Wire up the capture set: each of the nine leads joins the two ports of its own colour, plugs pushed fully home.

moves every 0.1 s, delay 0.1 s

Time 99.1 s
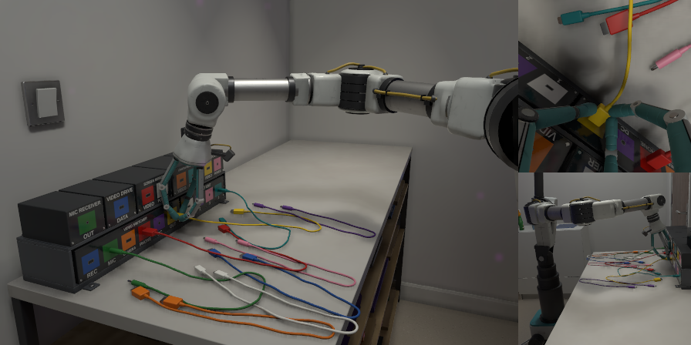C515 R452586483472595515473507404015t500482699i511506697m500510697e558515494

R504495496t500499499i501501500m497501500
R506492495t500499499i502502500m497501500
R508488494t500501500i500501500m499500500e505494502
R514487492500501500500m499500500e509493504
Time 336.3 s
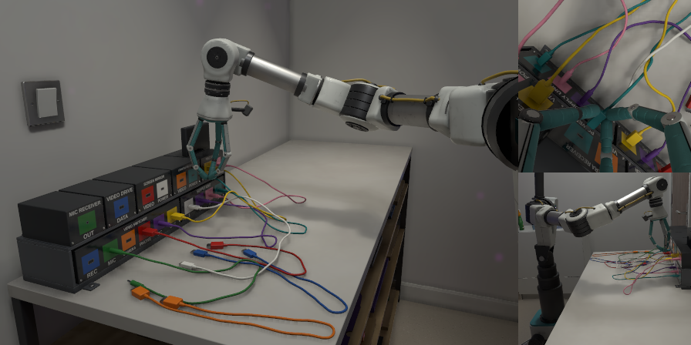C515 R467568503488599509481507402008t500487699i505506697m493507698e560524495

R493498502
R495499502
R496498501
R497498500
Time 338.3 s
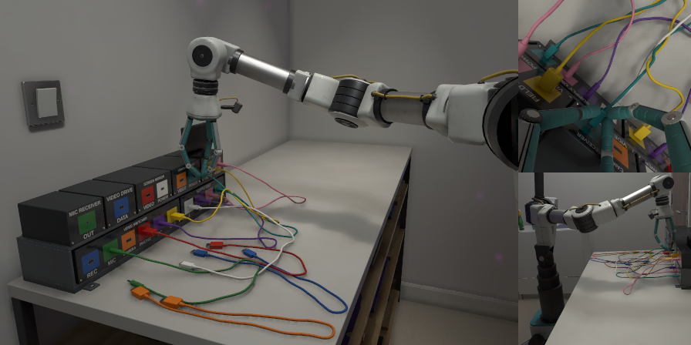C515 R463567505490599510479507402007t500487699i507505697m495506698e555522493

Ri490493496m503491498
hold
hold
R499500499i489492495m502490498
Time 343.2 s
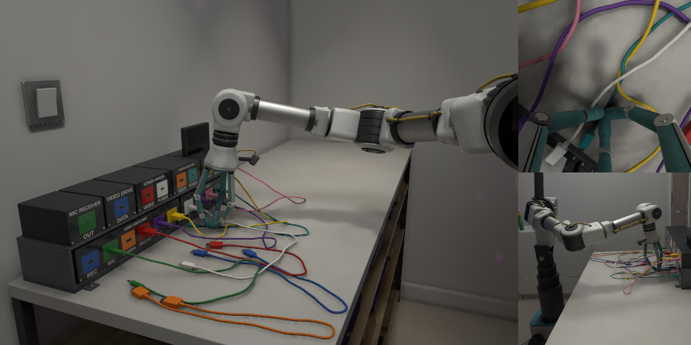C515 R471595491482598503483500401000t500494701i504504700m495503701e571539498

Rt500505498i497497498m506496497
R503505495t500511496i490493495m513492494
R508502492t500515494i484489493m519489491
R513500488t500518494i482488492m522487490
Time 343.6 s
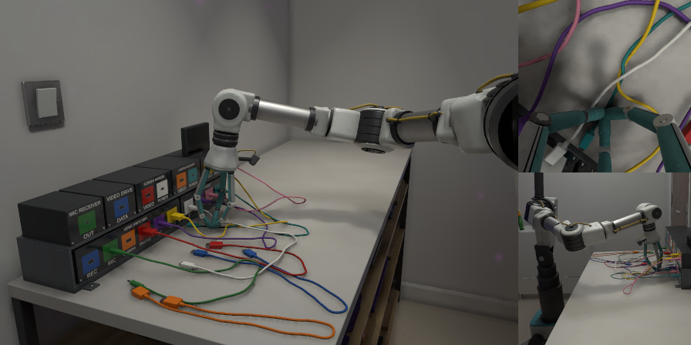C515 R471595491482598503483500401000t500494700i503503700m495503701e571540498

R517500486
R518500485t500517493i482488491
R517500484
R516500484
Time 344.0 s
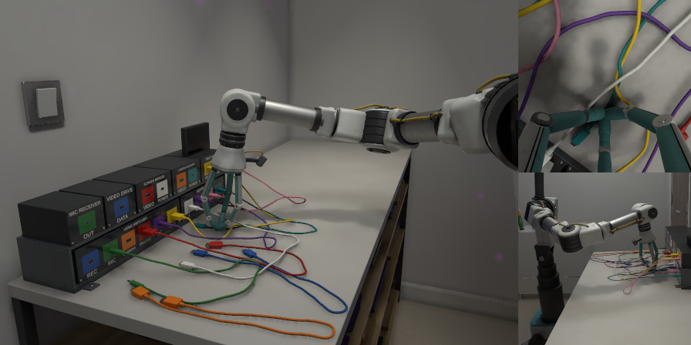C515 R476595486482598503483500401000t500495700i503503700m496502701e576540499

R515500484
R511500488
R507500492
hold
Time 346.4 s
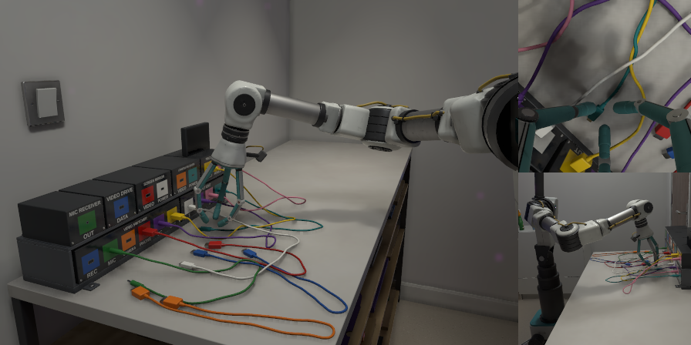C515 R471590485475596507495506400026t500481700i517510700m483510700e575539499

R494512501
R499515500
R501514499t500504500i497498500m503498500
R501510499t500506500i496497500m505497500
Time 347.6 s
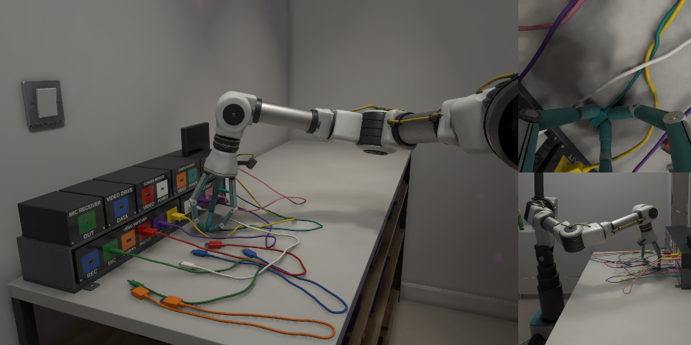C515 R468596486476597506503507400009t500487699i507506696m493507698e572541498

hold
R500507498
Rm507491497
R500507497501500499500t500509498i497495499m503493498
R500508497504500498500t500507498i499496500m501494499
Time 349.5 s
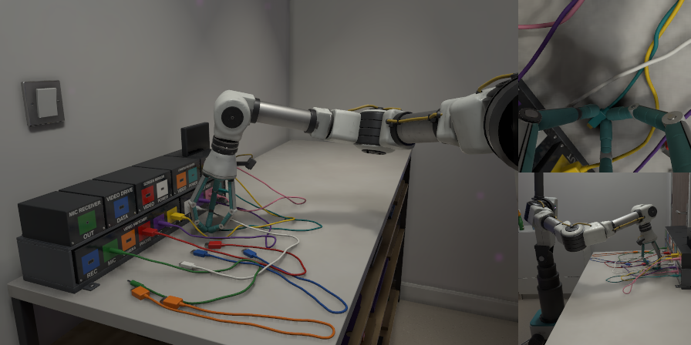C515 R468596486477597511504513401008t500486699i506505696m493506697e570540497

R501498499
R501490498
R503483495
R506478490499499501500t500510497i495494498m506493497
R512478483499496502500t500508498i497495499m503493499
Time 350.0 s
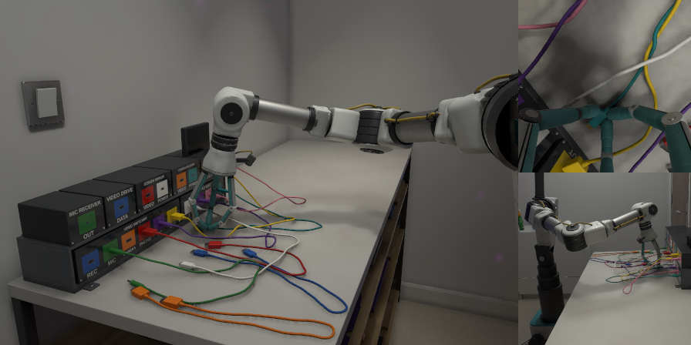C515 R469592485477597511504512401008t500487699i506506697m494507697e570539498

R516481478498493502500
R519486475497491503500
R520490473496491503500
R520496472496491503500
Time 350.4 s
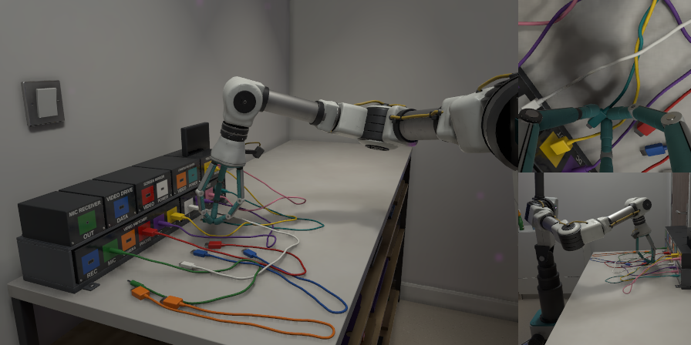C515 R474587477473596506512510401009t500486699i506506697m493507698e576538500

R518500472497491502500
R515504474498493501500i497496499m505494498e515501504
R511505478498496501500
R507504485
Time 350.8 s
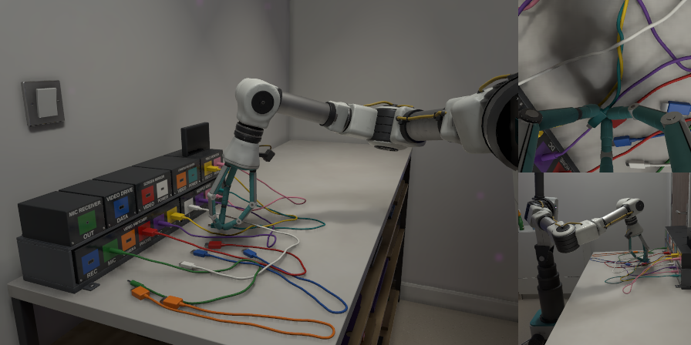C515 R479588468471596501521507402009t500486699i507506698m494507698e581538501

R504502492499499500500
hold
hold
hold
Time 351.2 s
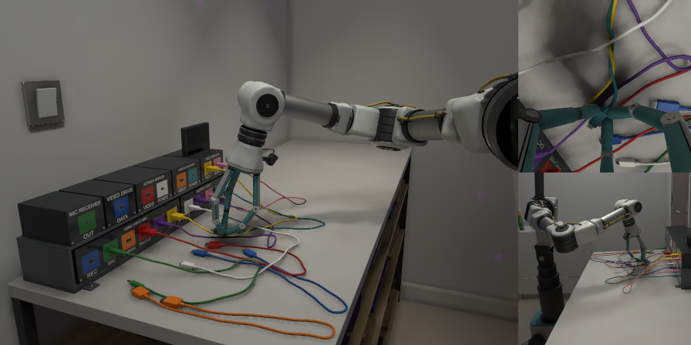C515 R480589467471596500521506403009t500486699i507506698m494507698e581539501

R499499495
R497500492
R496501489501501500500
R496502489
R497503490500502500500
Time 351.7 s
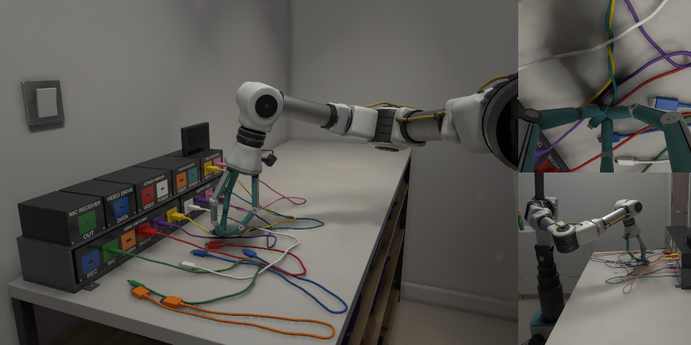C515 R479589465471596500521506402009t500486699i507506698m494507698e580539501

R498504493
R499505496500501500500
R500505498
R501505498
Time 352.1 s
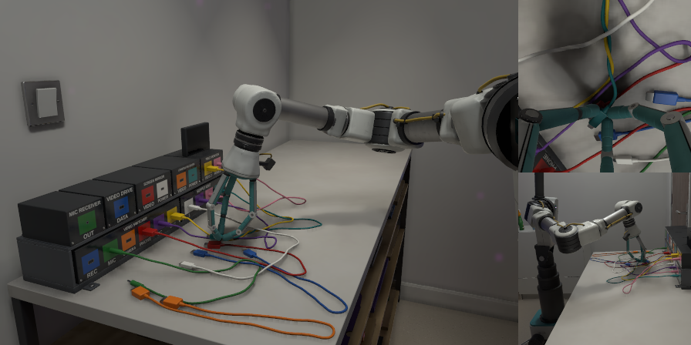C515 R478591463471596500520506402009t500486699i507506698m494507698e578540500

R501505498
hold
hold
hold
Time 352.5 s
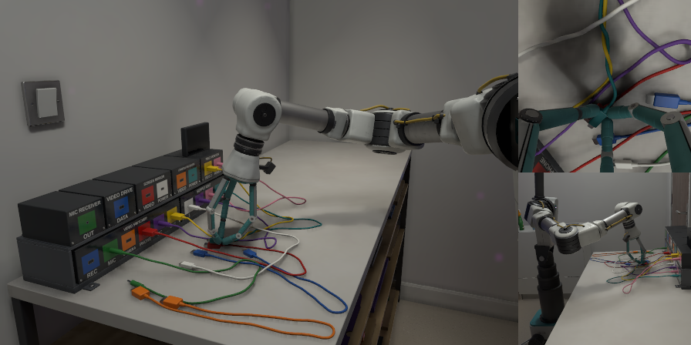C515 R478593463471596501520507402009t500486699i507506698m494507698e578541500

R501502499500500502500i497497499m503494498
R501504499500500504500t500507498i499498499m501495498
R502505499t500506499i500499500m500496499
R501505499
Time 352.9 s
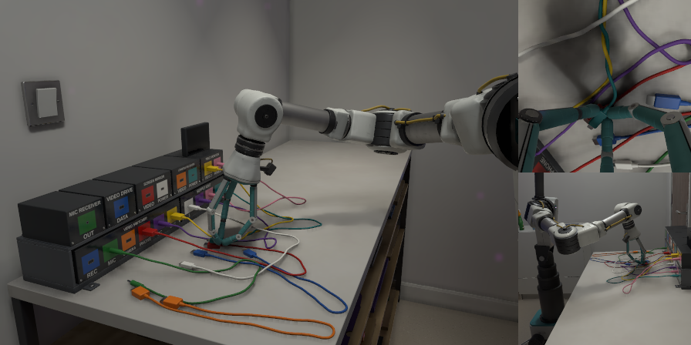C515 R478594463468595501519507402009t500486699i507506697m494507698e580541500

R500506499
R500506499i501498500
Rt500505499m500496500
hold
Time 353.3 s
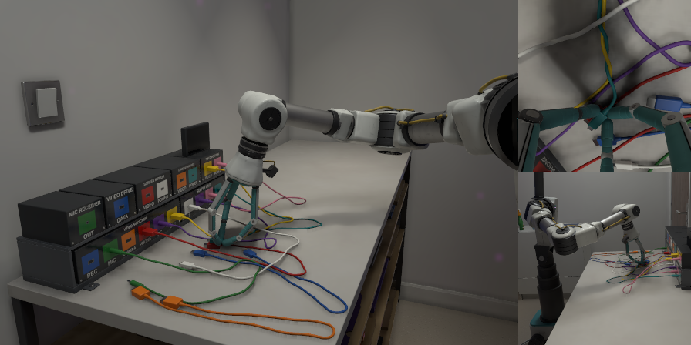C515 R478594463467594501519508402010t500487699i507507698m493508698e581541500

Rt500504499i502498500
hold
R500506498m499496500
hold
R500506499
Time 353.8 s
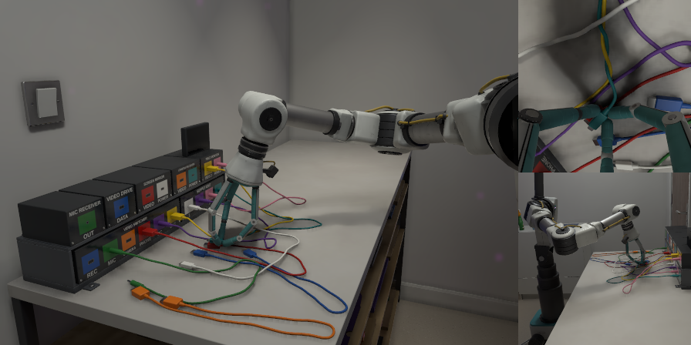C515 R478594463467594501519508402010t500487699i508507698m493508698e581541500

R500507499
hold
R500508499
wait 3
R501509499i501498501
hold
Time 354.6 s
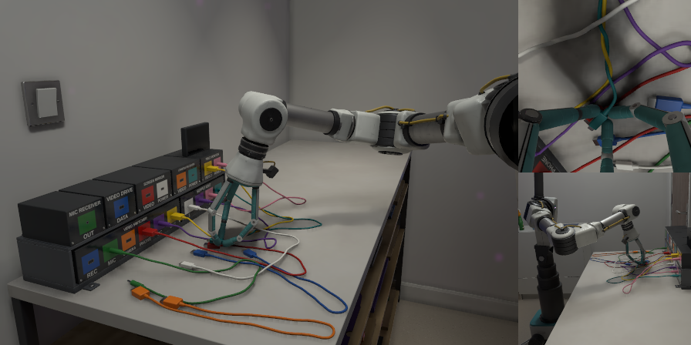C515 R478594463466594501519508402010t500487699i508507698m493508698e581542500

hold
R500511499
hold
hold
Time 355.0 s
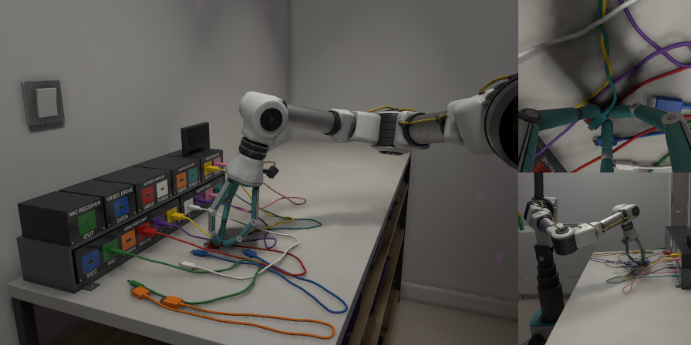C515 R478594463466594501519508402011t500487698i509507699m493508698e581542500

Rt500505500i499497499m502495500
Rt500509498i493494497m507492497
Rt500511497i490492495m510490496
Rt500512497
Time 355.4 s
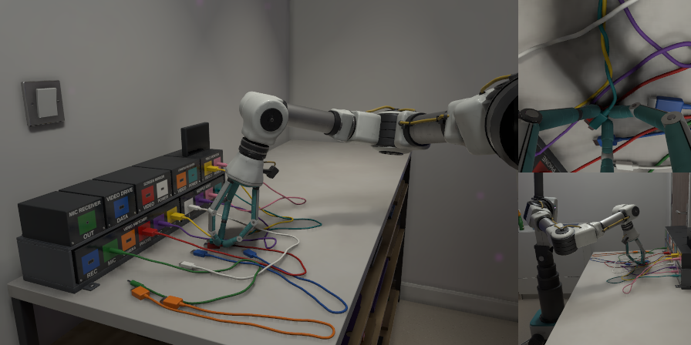C515 R478594463466594501519508402010t500488698i508507698m493509698e581542500

R501511499
hold
hold
R501506499i491492495m511489495
R501500499t500513496
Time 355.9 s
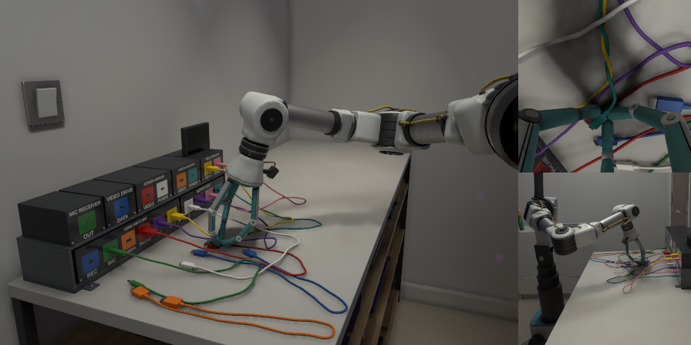C515 R478594463466594501519508402009t500488698i507507698m493509698e581542500

R501495499m511489495
R500490499i491492496
R498483503
R496476507t500509498i495495498m505492498
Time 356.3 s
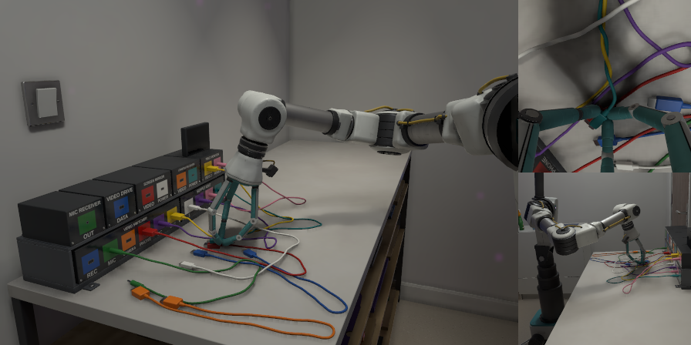C515 R478593463467594501519507402008t500488699i506506697m495508697e580541500

R494471516500502500500
R494468523501504501500i495495498
R494466530501510502500
R495468533501515503500
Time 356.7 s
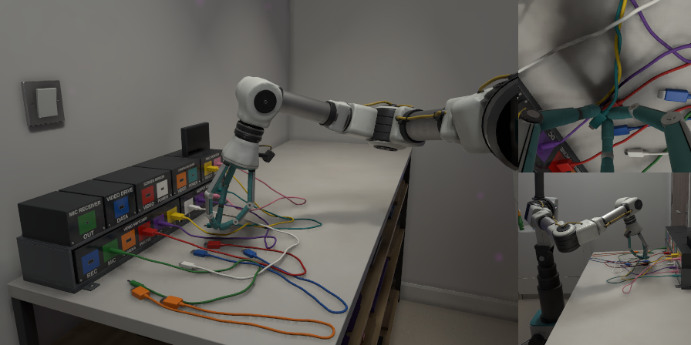C515 R476583469467594502516508402009t500487699i507506698m494508698e580537501

R495471536502520504500
R496475538502522504500
R495477539503523504500
R495480540502522504500
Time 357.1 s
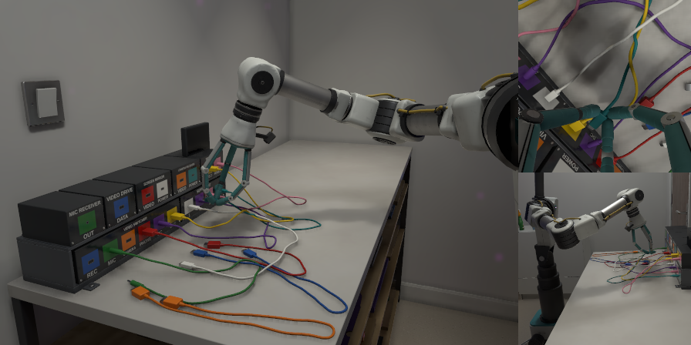C515 R474574483464593511494509401009t500487699i507506698m494508698e580533502

R492484541502519504500
R491489540502515503500
R490494533
R489498525501504501500
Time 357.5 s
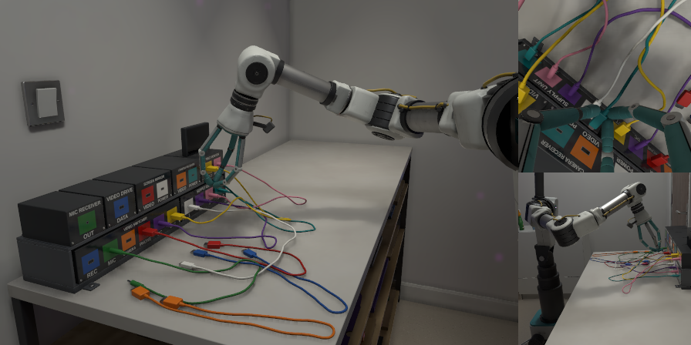C515 R472569496464591519474510404009t500487699i507506698m494508698e580532502

R493499514
R496500506
hold
hold
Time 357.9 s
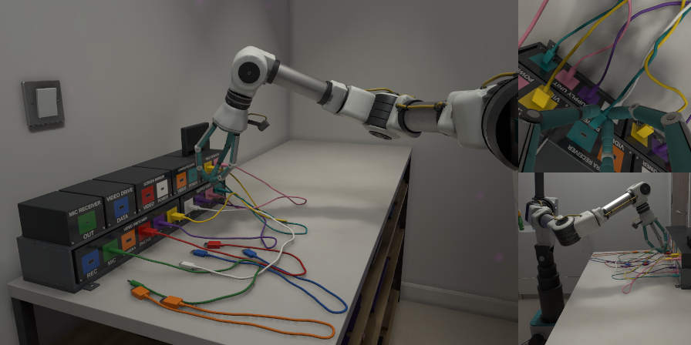C515 R469569503464591521470510405009t500487699i507506698m494508698e578531501

hold
hold
R496498500501500498500
R491498501501501496500
R488498502
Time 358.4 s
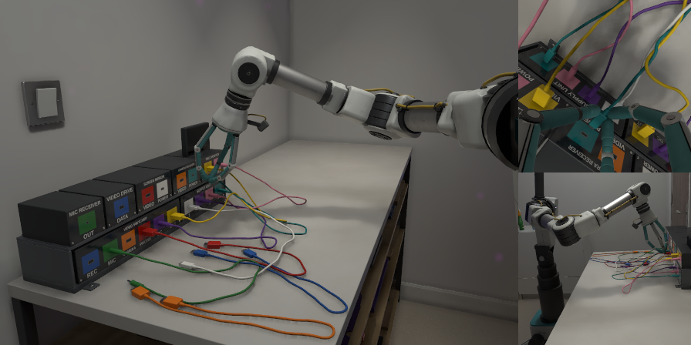C515 R468569503464591522470511405009t500487699i507506698m494508698e578531501

R490499502
R493498502
R495498502
R495498501
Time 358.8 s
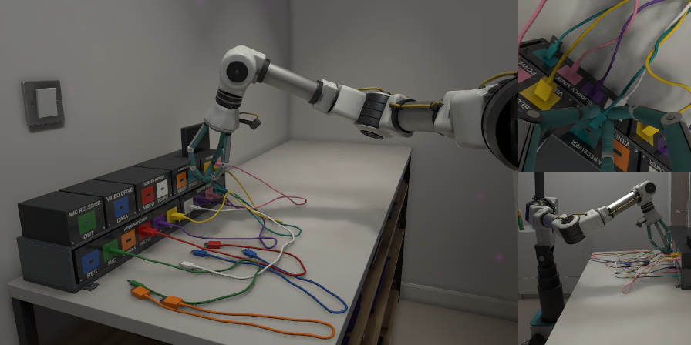C515 R465569504468592522470512405009t500487699i507506698m494508698e572531500

R496498500
Rt500511497i493494497m506492497
Rt500512496i492493496m508491496
Rt500513495i490492495m509490495
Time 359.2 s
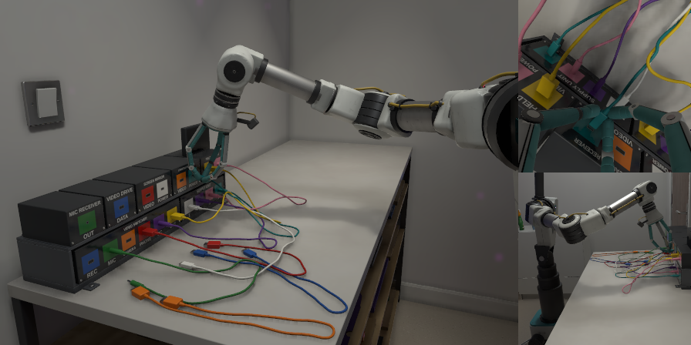C515 R464569505468592522470512405009t500487699i507507698m495508698e571530499

Rt500514495i489491495m509489495
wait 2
Rt500516494i485489493m513487493
R500497498t500517494
R499497499i484489493m513486493
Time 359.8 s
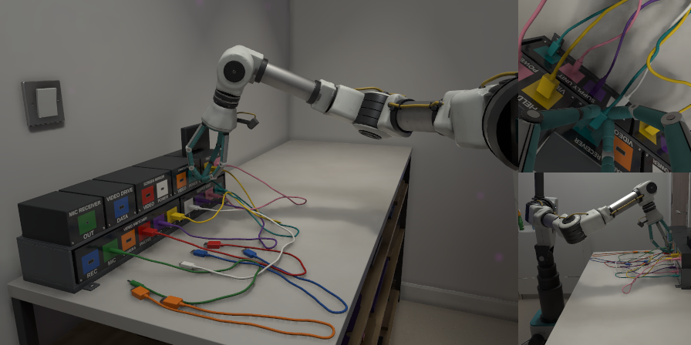C515 R464569505468592522470512406008t500488699i507506698m496508698e571530499

R498497499
R497498500
hold
R497498500
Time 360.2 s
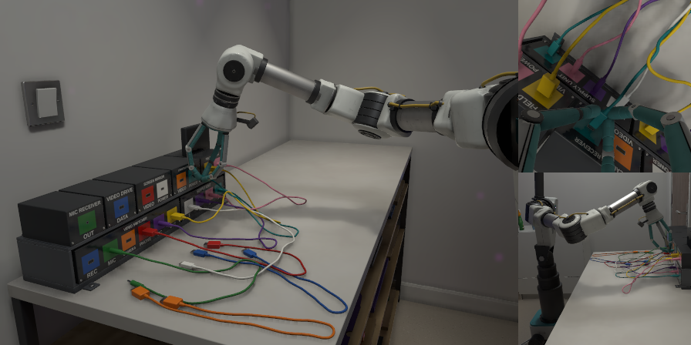C515 R464569505468592522470512405008t500488699i507506698m496508697e571530499

hold
hold
R496497500500500500500t500523491i478485489m519483489
R494497500499500499500t500524490i476484487m521482488
R493497501499501498500
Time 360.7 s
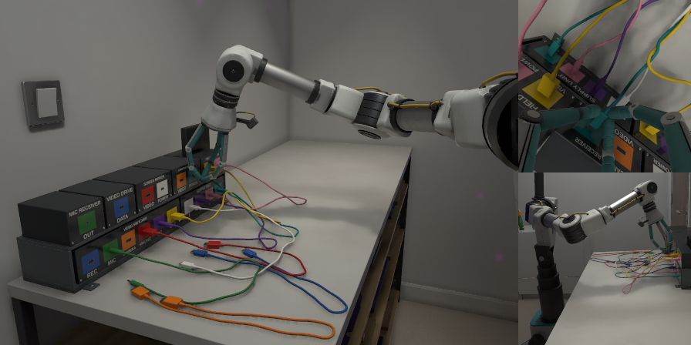C515 R463569505468592522470512406007t500488699i507506698m497508697e570530499

R493497501499501498500
hold
hold
R495497499
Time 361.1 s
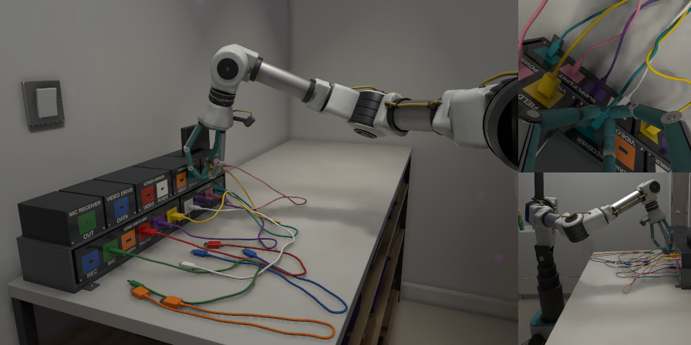C515 R463569505472594521469512406007t500488699i509506698m499508697e567530498

hold
hold
R493496500500501500500t500527489i471483485m522480486
R492496500500503499500i470482484m523479485
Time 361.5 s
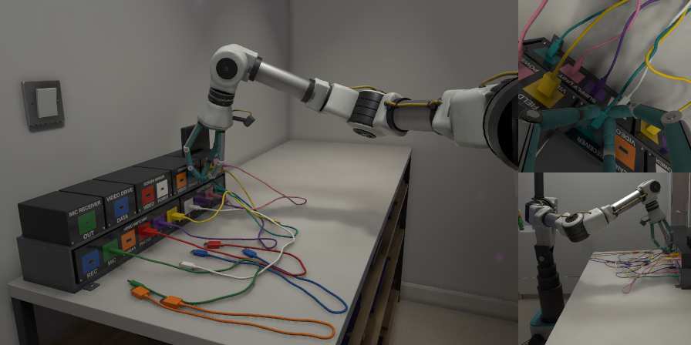C515 R463569505472594521469512406008t500488699i509506698m499508697e567529498

R490496500499504498500t500528488
R490497499499505498500m521479486
hold
hold
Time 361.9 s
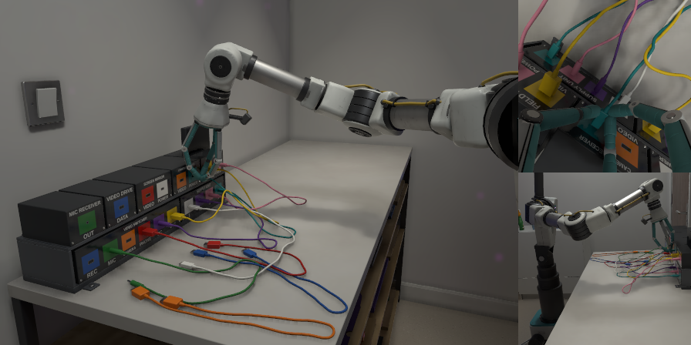C515 R462568506476595521465512407008t500488699i510505698m501508696e564528497

hold
R497498498t500521492i476487489m516485490
R500498497t500507498i491495497m505495497
R502497496t500499500i501500500m499500500
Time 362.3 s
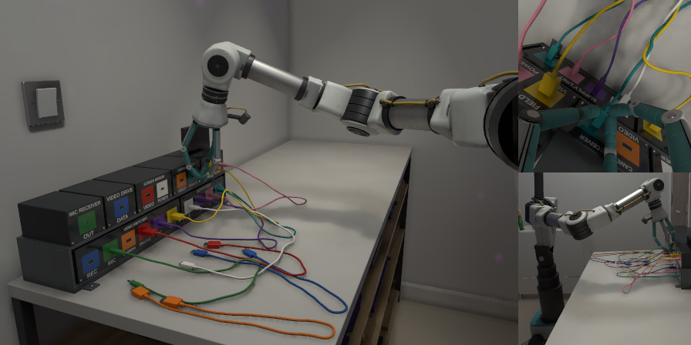C515 R462568506476595521463512408009t500487699i510505698m502508696e563528496

R504496495500499500500t500499500i501501500m499501500
R505492495t500499499i502501500m499501500
R508488494t500499499i502501500m498501500
R512485488t500499499m498501500
